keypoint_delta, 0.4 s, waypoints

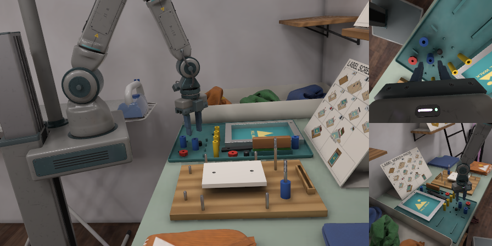R -5 376 1042, 0 100 1, 78 0 63, 36. Base. Camera 1256, -3 32 95, 99 10 0

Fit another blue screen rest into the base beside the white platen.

R500540499
